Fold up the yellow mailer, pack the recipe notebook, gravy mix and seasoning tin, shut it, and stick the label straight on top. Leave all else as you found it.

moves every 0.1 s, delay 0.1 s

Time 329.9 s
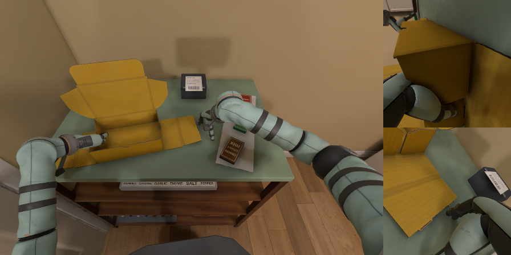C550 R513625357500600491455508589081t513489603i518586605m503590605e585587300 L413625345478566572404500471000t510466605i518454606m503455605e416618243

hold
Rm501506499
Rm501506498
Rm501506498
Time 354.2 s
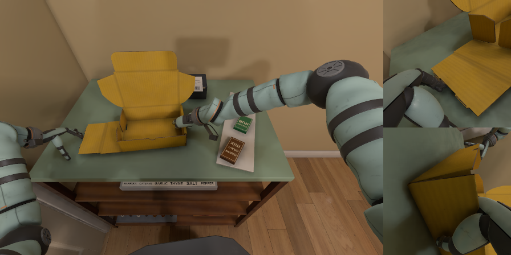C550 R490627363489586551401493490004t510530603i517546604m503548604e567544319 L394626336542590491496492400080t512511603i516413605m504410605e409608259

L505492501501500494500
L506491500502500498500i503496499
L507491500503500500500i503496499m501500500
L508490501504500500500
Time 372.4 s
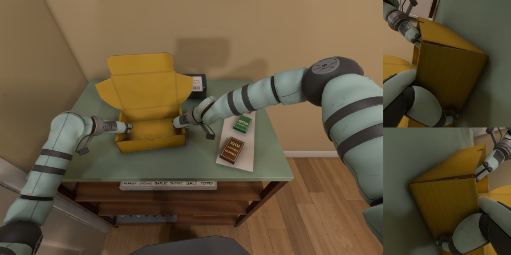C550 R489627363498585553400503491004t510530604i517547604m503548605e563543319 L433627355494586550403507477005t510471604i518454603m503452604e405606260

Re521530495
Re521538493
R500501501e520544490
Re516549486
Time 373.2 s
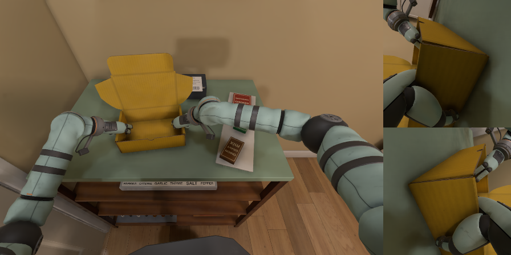C550 R489627363498585553400503491004t510530604i517547604m503548605e575573312 L433627355494586550403507477005t510471604i518454603m503452604e405606260

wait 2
R501500501t501509498i500496499m501497499 L500513500t502494499i500501500m500501500
Rt500501500i500499500m500499500 L500512500t500499500i500501500m500501500
R501498501t500499500i500501500m500501500 L500510500t500501500i500499500m500499500
R501497501t500498500i500501500m500501500 L500507500t500501500i500498500m500498500
R500495502i500502500m500502500 L499504500t501502500i500497500m500497500
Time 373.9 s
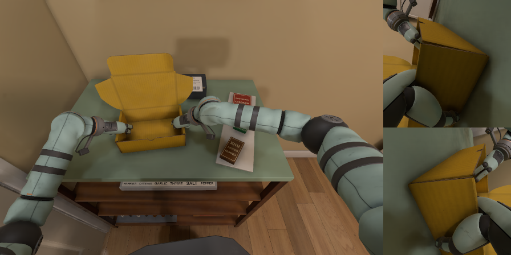C550 R489627363498585553400503491008t509529604i517549604m503550605e576573312 L433627354494586550403507477008t509473604i518454604m503452604e405606260

R500493501500500501500t500497500i500502500m500502500 L499500500t500502500i500497500m500496500
R500491500500500503500t501492500i500509500m500509500 L499496500t501508500i500490501m500490500
R499488500499499505500t502488500i500517500m500512500 L499491499t502510500i500487502m500487501e502502499
R499484500498499505500t503490500i501513500 L500484498501500500500i500488501
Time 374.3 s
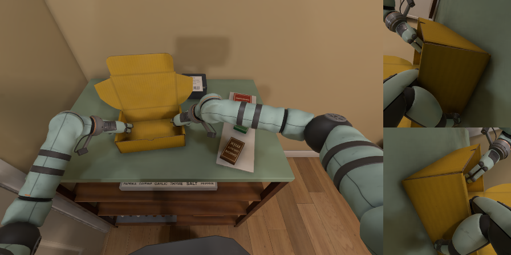C550 R489624363495585552400500490019t510524604i517555605m503556605e577572311 L433626354494585552403507478020t510478604i518446604m503444604e405606258

R501479499497501504500t502493500i501505500 L500478497498500500500t502505500
R503472498494502502500 L499471497495498499500i500497500
R505466497491503500500 L497467496492496498500
R515468498491504499500 L497469494492493496500
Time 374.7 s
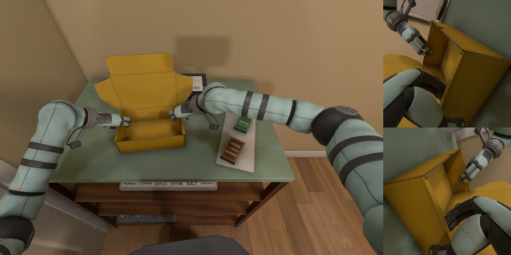C550 R490611363492589545400495493036t512515604i518563605m503563605e580564312 L432613352494589545404507474035t512485604i518437605m503437605e401600262

R527473499493504499500 L497475493494489494500i500499500
R540479499494505499500 L497483491496484491500
R551484500495506499500 L496489489497480489500e500510486
R555488502496506499500 L497492488498478488500e503513484
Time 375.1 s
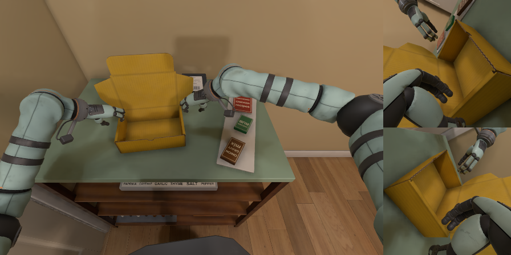C550 R503603362496593537400496500036t512515604i518563605m503563605e588557310 L431606349495592538411514456036t512485604i518436605m503437605e398599261

R555491506496506499500 L496493488498478488500e503513483
R552494514496507499500 L495493488498478488500e504512484
R550497521496507499500 L495493489498478489500e506512486
R548499526497506500500 L496493489498479489500
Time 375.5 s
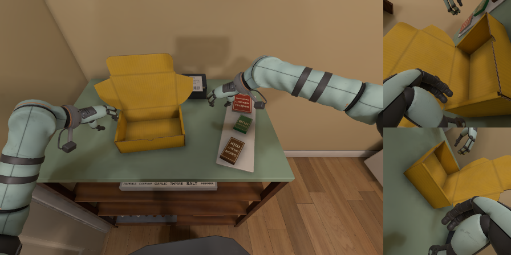C550 R527600368501595532401497510036t512515604i518563605m503563605e601553304 L429603344500594535435527429036t512485604i518436605m503437605e398604254

R548501529497506500500 L496493489498479488500
R547501528497506499500 L495494489499479489500
R542500526497506499500 L496494489499480490500
R531500519498504499500 L497494491499485492500
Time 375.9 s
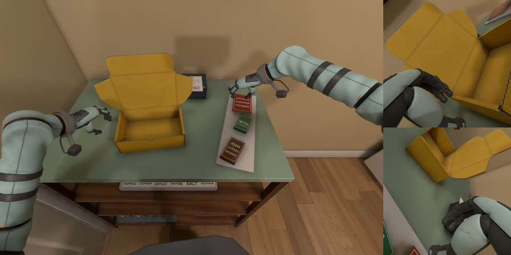C550 R549600382503596526402498520036t512515604i518563605m503563605e602554302 L427600339506594534470534411036t512485604i518436605m503437605e402610247

R519500511499503499500 L498496494499491495500
R509499505
L499499498500499499500
hold
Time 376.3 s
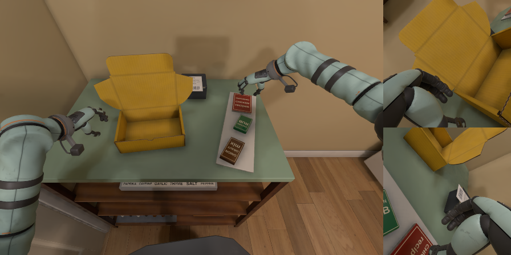C550 R555600385504597525403499522036t512515604i518563605m503563605e601555303 L426600338508594534480535408036t512485604i518436605m503437605e404611246

L500499499
hold
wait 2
R500498499 L499499498
hold
